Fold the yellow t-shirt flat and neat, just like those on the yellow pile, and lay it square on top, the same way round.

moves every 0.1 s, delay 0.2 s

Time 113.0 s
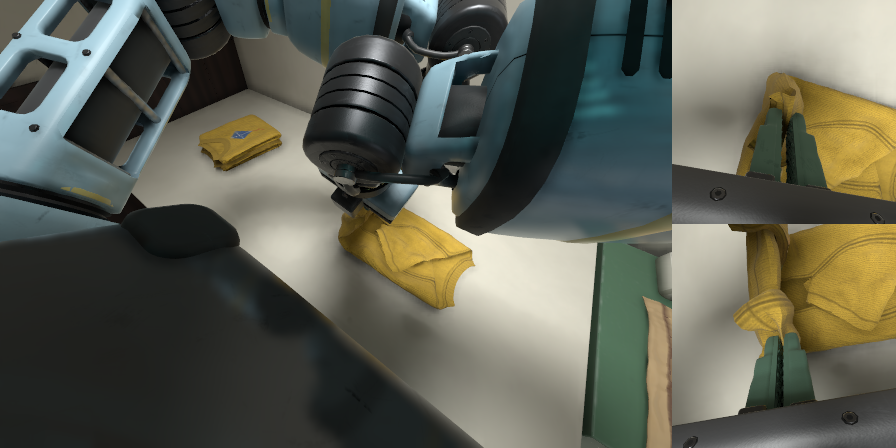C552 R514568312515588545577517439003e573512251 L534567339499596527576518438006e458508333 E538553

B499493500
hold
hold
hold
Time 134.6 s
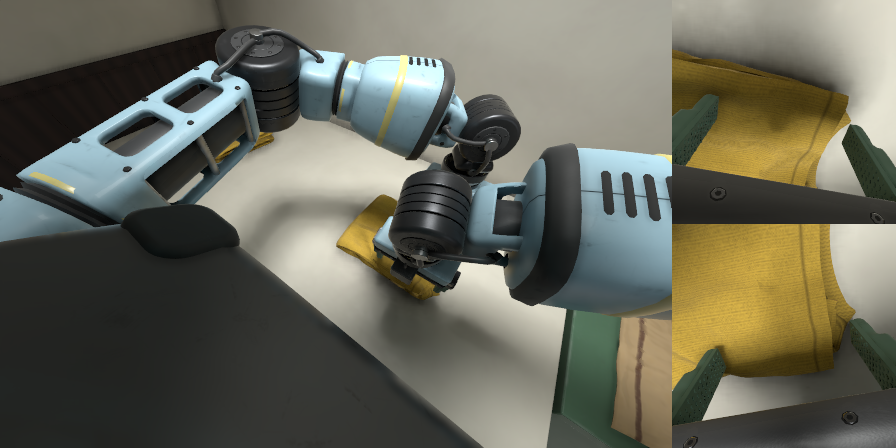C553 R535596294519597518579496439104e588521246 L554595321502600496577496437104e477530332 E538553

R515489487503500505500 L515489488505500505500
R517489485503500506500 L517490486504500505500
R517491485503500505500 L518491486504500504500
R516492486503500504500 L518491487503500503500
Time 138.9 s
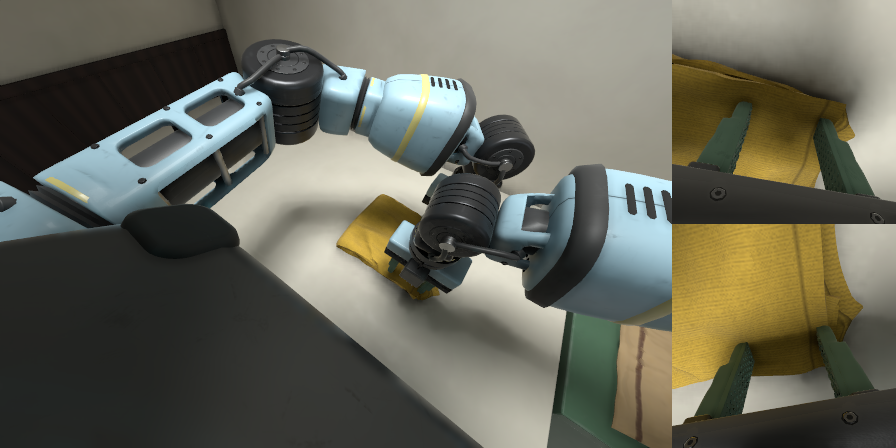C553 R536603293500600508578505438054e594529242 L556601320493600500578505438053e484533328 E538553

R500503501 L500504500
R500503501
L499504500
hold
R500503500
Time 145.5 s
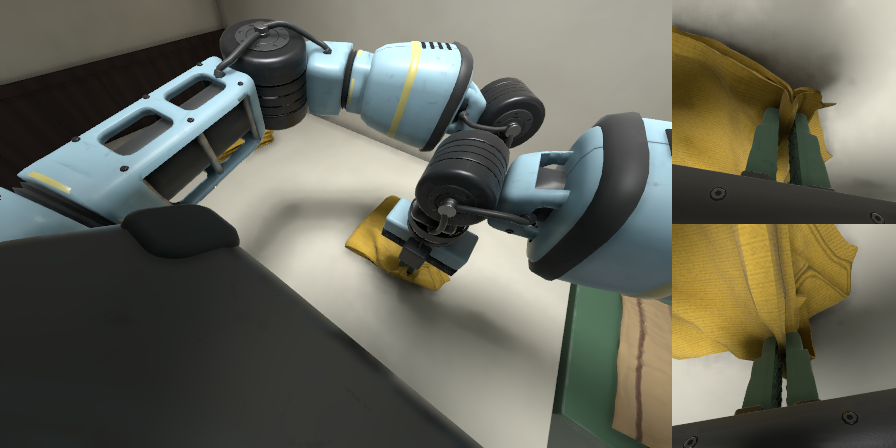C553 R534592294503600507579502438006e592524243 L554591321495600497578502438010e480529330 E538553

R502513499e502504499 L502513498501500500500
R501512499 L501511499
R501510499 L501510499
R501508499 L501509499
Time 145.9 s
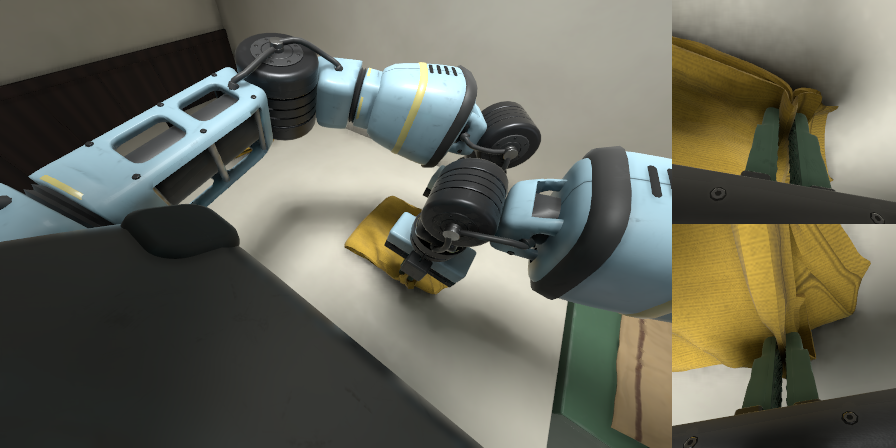C553 R535599293500600508579505438006e594527242 L555597320493600499578505438010e483532329 E538553

R500506500 L500507499
R500504500 L500504500
hold
hold
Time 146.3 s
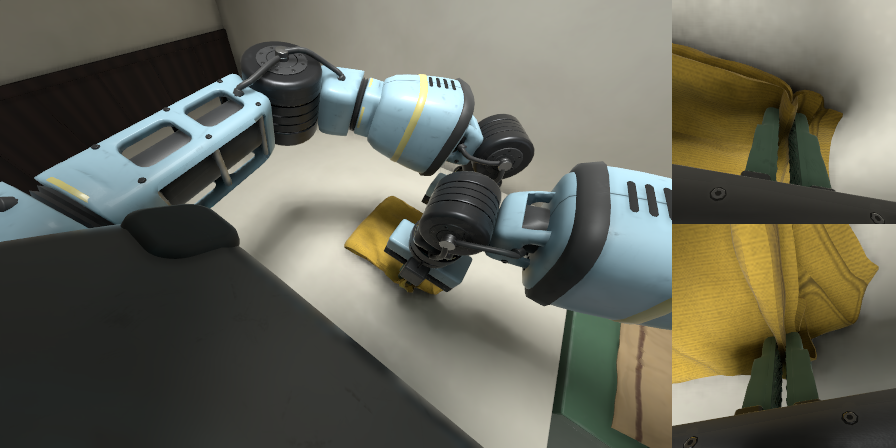C553 R535602293500600509579505438006e594529242 L555601320493600499578505438010e484534329 E538553

R500501500
hold
hold
hold
R500502500
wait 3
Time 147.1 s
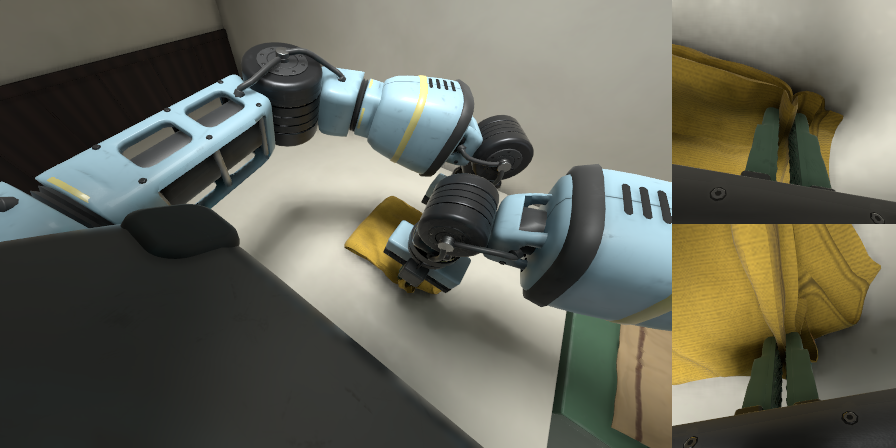C553 R535603293500600509579505438006e594530243 L556601320493600499578505438010e484534329 E538553

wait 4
R503502498500500500540
R507502495500500500540
R511502493500500500540
R512501492500500500532
R508500494
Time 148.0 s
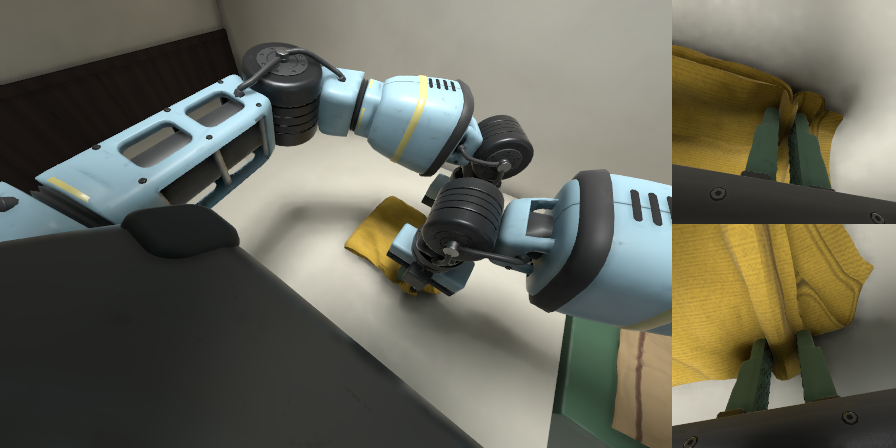C553 R537603292500600509579505438030e595530241 L556601320493600499578505438010e484534329 E538553

R504500497
hold
R500501500
R500502501
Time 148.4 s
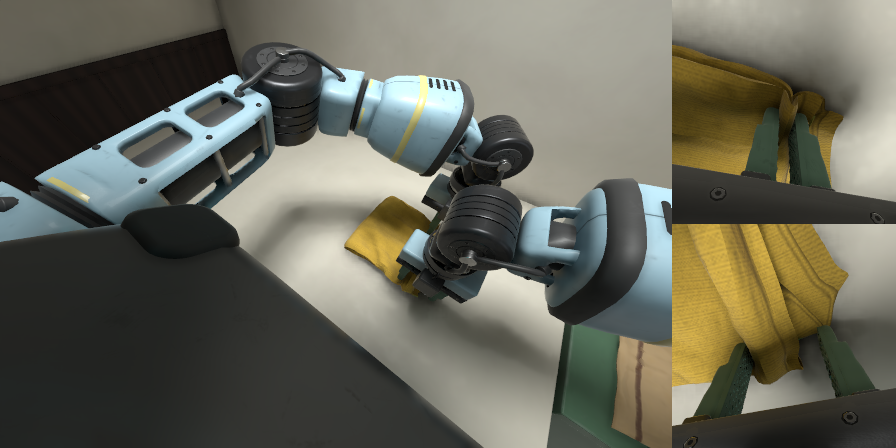C553 R540603289500600509579505439054e599530238 L556601320493600499578505438010e484534329 E538553

hold
hold
hold
R500495500
R500490500
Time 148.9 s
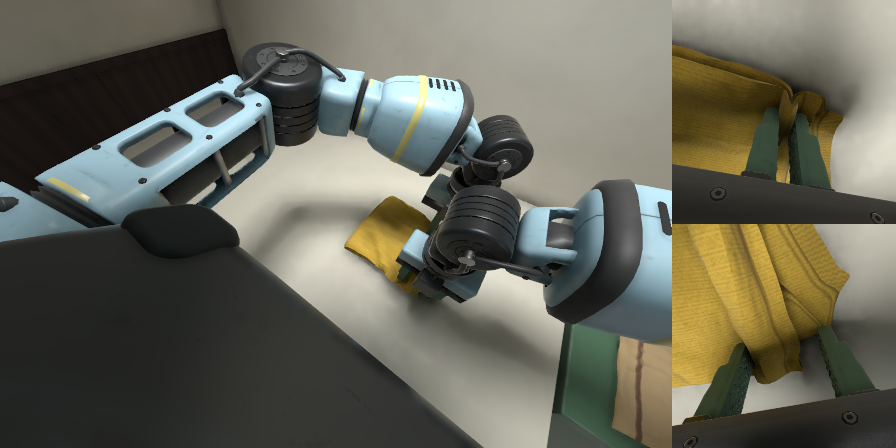C553 R540604290500600509579505439054e599530239 L556601320493600499578505438010e484534329 E538553

R499488500
R498489500
R497492500500500501500
R496496501500499502500
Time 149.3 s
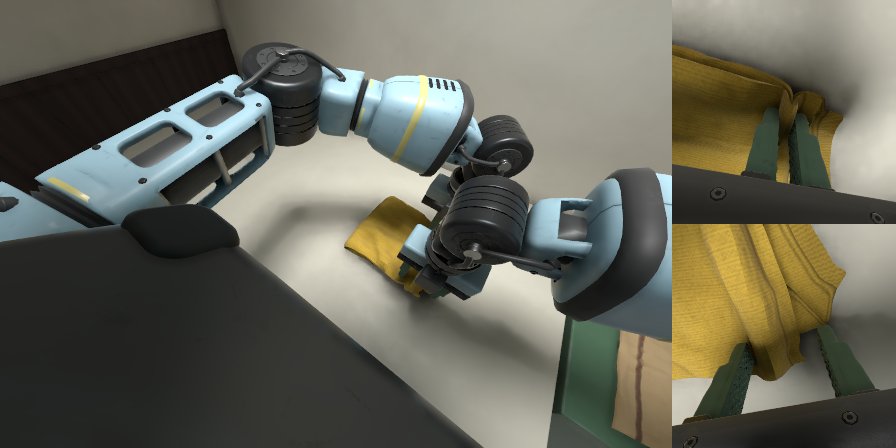C553 R540600290500600509579505439054e599528238 L556601320493600499578505438010e484534329 E538553

R495498502500499502500
R495499502500500502500
hold
hold
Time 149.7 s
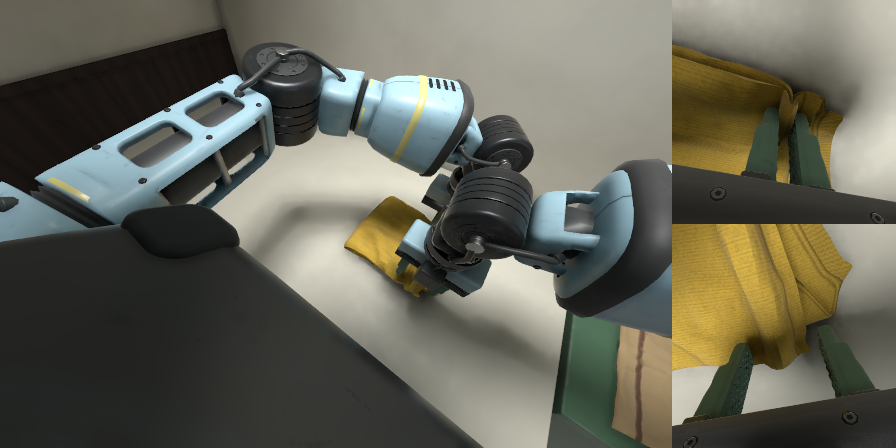C553 R538598290498600509579507439054e598527238 L556601320493600499578505438010e484534329 E538553

hold
R500500503499500499492
R500500505498500498500
R500500505498500497492
R500501504498501497500
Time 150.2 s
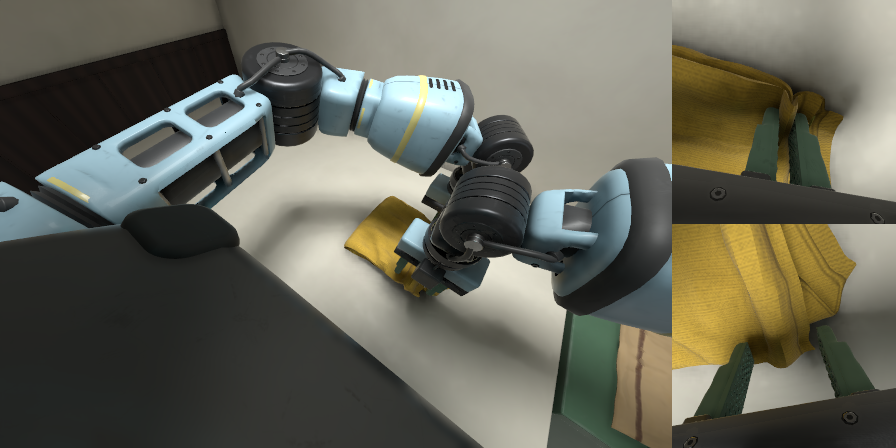C552 R537598291498600508579507439048e598528239 L555601320493600499578505438010e484534329 E538553

R501503504499501498492
R501505503
R501507502
R500507501
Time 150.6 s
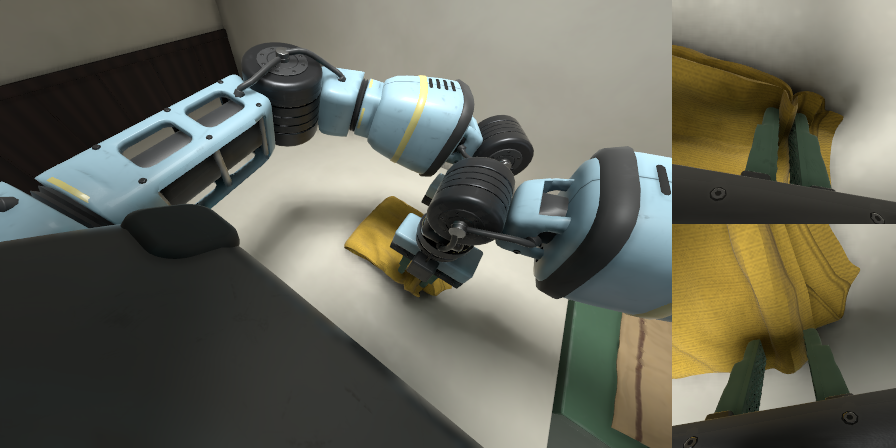C553 R538598292502600505579502438032e595527242 L556601320493600499578505438010e484534329 E538553

R500505500
R500502500
hold
hold
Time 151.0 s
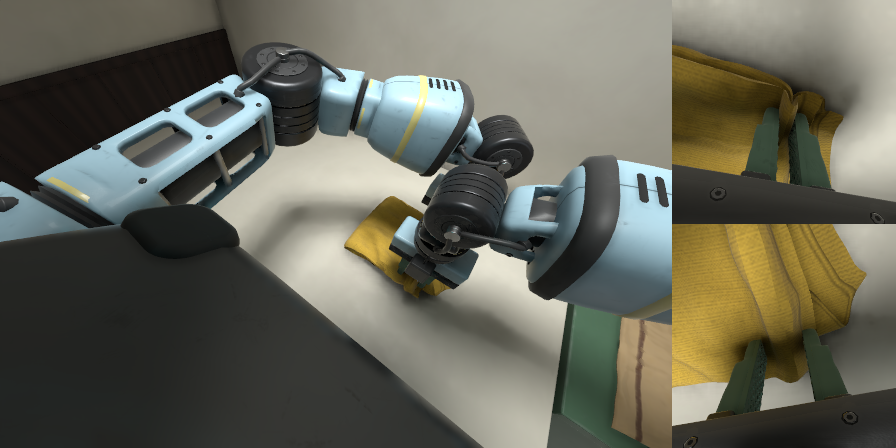C553 R538601293502600506579502438032e595529242 L556601320493600499578505438010e484534329 E538553

R500501500
R500502500
R500502500
R500502500
R500503501
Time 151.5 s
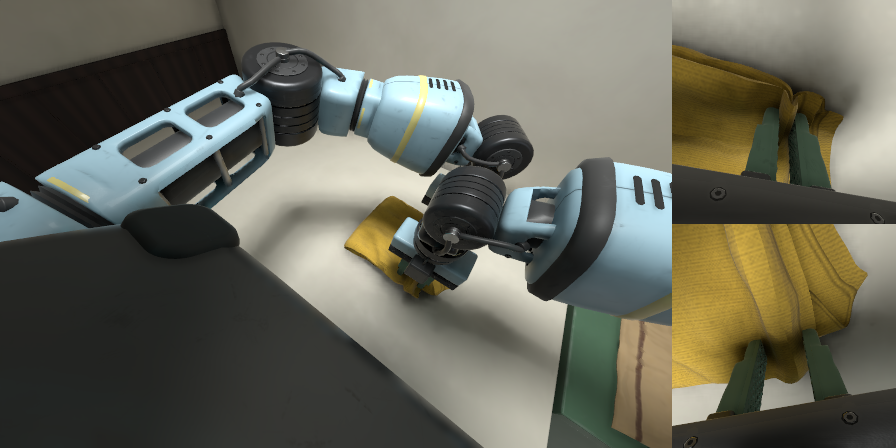C553 R538602293502600506579502438032e595529242 L556601320493600499578505438010e484534329 E538553

R500503501
R500503500
R500503500
R500503500
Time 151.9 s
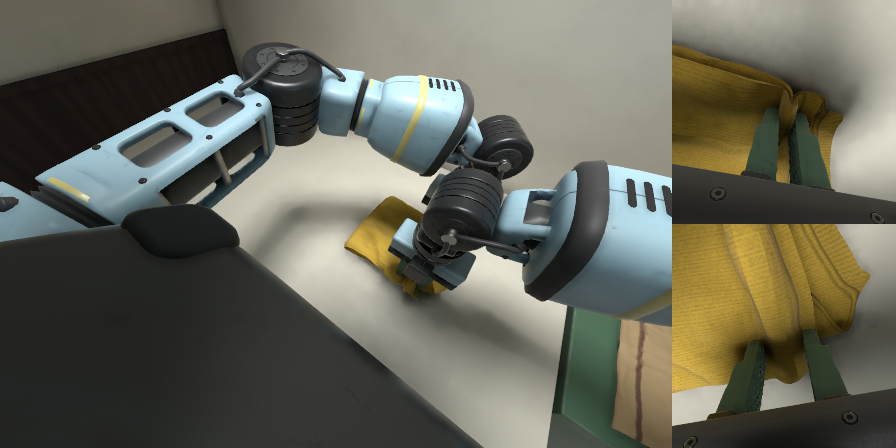C553 R538603293502600506579502438032e595530242 L556601320493600499578505438010e484534329 E538553

R500503500
R500503500
R500502500500500500497
R500502500500500500509
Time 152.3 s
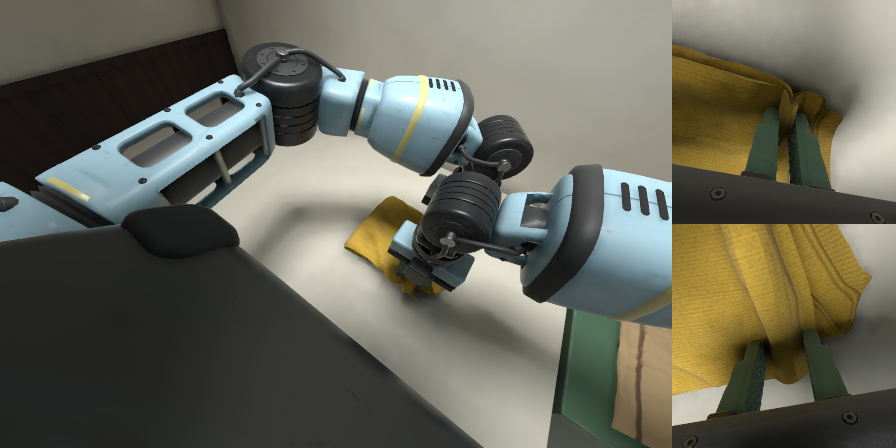C553 R538604293502600506579502438032e595530242 L556601320493600499578505438010e484534329 E538553

hold
R500502500
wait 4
R500502500500500501500
R500503500501499502500
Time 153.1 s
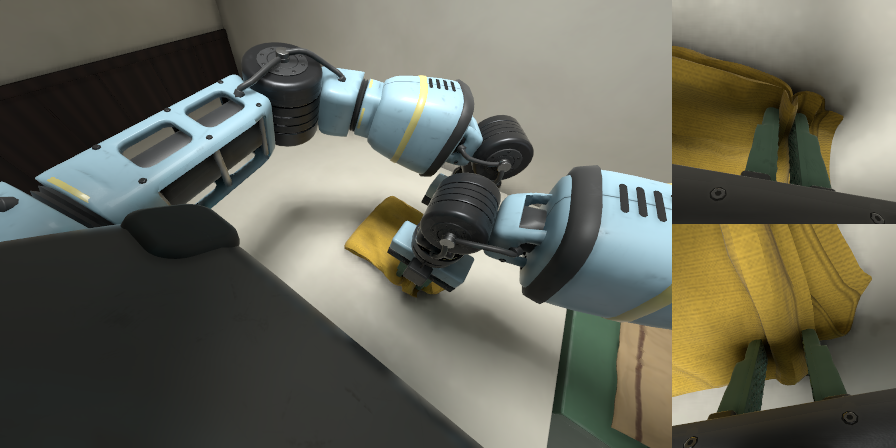C552 R538604293502600506579502438031e595531242 L556601320493600499578505438010e484534329 E538553

R501503500502499503500
R501502500502500503500
R500503501501500502500
hold
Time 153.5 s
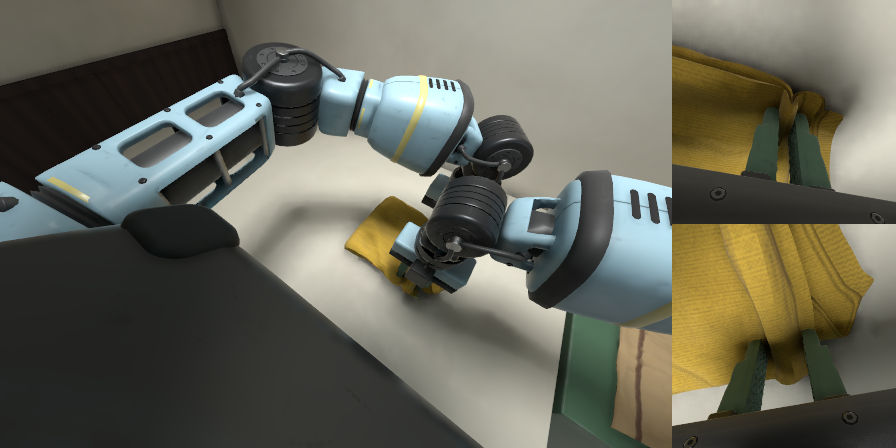C552 R538604293499600508579506439031e596531241 L556601320493600499578505438010e484534329 E538553

hold
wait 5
R501503499500500500522
R503503498
R505503497
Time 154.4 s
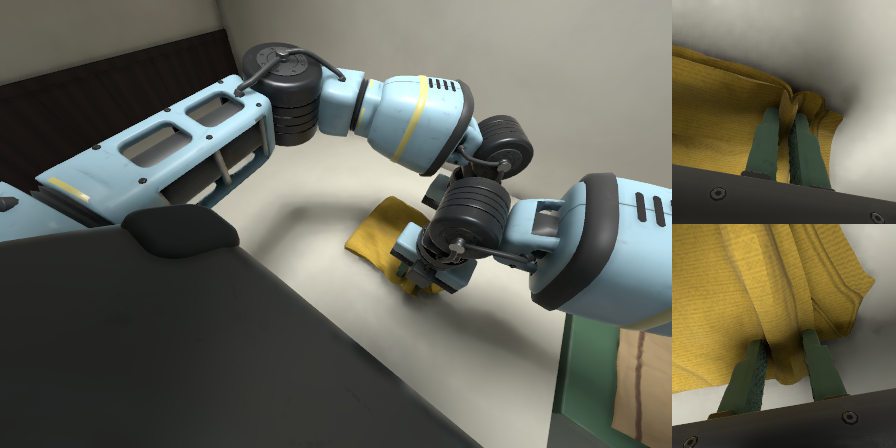C552 R538604293498600509579507439031e597532241 L556601320493600499578505438010e484534329 E538553

R506503496
R506504497
hold
R502503499
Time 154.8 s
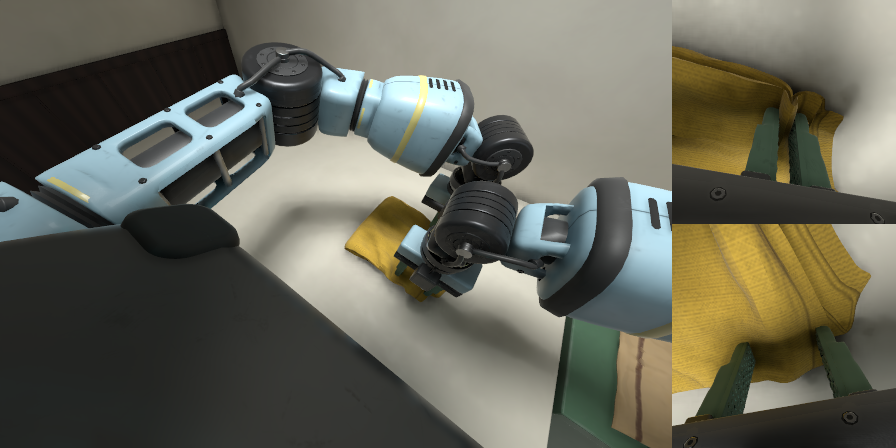C552 R539604292498600509579508439052e598532239 L556601320493600499578505438010e484534329 E538553

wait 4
R501503499499501500492
R500504500
R498504501500500501492
R497503502
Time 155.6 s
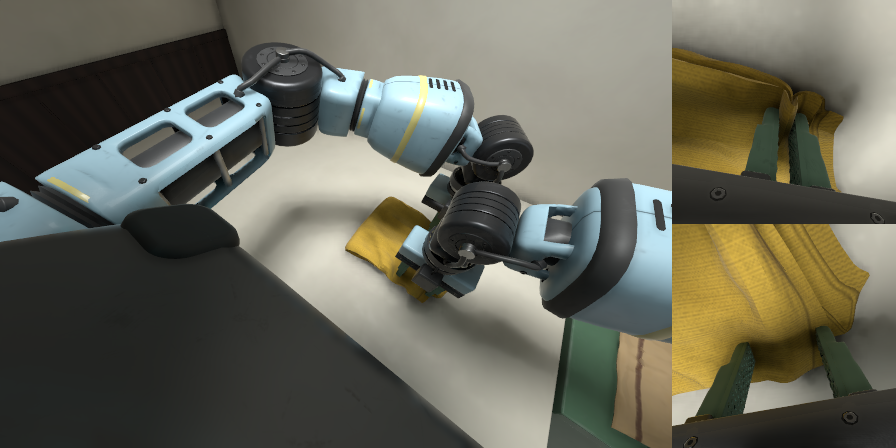C552 R540604292498600509579507439047e599532239 L556601320493600499578505438010e484534329 E538553

R497503503500500501497
hold
R499504501
R499504500500500500500
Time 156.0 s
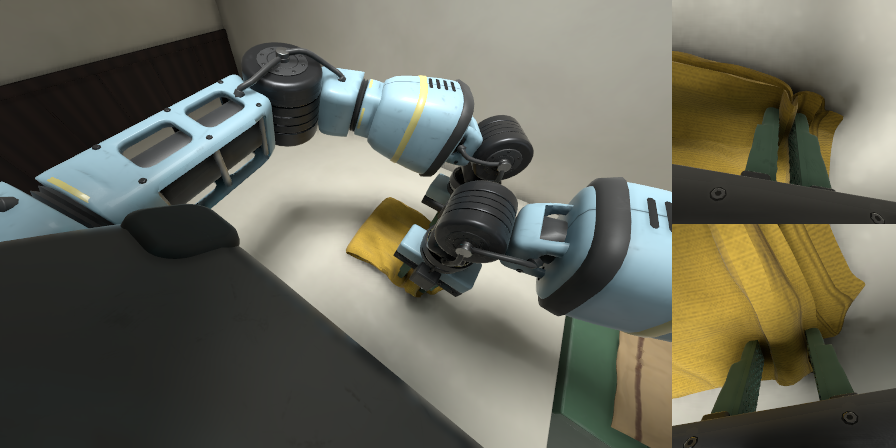C552 R539604293497600509579508439036e598532240 L556601320493600500578505438010e484534329 E538553

hold
hold
hold
R500504501500500501492
